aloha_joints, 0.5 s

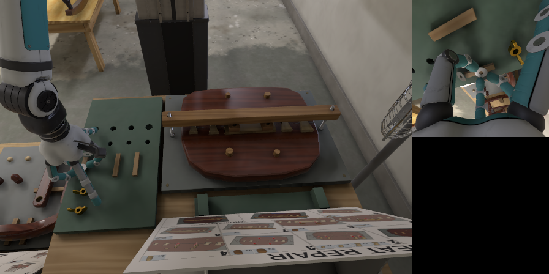R joints 23 66 83 0 31 54, 598 -222 863, 0 0 -100, 23 -97 0, 24, tips 0 -19 133, 113 -36 129, 12 17 132, -12 16 132, -111 -36 131. Torso joints 867. Base. Camera 958 70 1435, -61 4 -79, 6 100 1
[0.393, 1.154, 1.444, 0.001, 0.543, 0.949, 0.15, 0.000, -0.019, 0.133, 0.113, -0.036, 0.129, 0.012, 0.017, 0.132, -0.012, 0.016, 0.132, -0.111, -0.036, 0.131, 0.867, 0.000, 0.000, 0.000]

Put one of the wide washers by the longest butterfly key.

[0.393, 1.155, 1.443, 0.001, 0.544, 0.949, 0.02, 0.000, -0.013, 0.131, 0.112, -0.037, 0.130, 0.010, 0.013, 0.132, -0.009, 0.012, 0.131, -0.113, -0.037, 0.129, 0.867, 0.000, 0.000, 0.000]
